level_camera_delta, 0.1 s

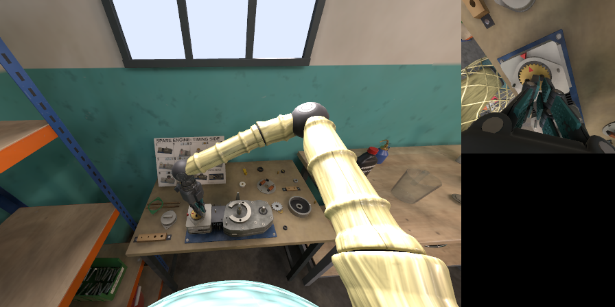R -146 647 408, 17 98 -12, 58 0 81, 7. Camera 1576, 0 61 79, 100 0 0

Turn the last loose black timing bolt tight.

R495500496500543501493
